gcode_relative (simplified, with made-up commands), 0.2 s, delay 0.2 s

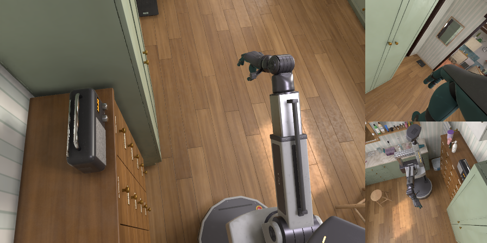R 702 51 1291, 8 7 -99, 97 24 9, 64, tips 15 9 122, 24 88 123, 6 87 123, -9 31 79, -18 32 70. Camera 88 426 2205, 41 -7 -91, -15 -99 1

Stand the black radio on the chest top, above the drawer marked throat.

G91 G1 X-20.3 Y50.7 Z20.7 A1.5 B-2.2 C6.5 S38.7
M100 (thumb) 0.0 3.1 0.0
M100 (index) 0.0 -6.1 0.2
M100 (middle) 0.0 -3.5 0.0
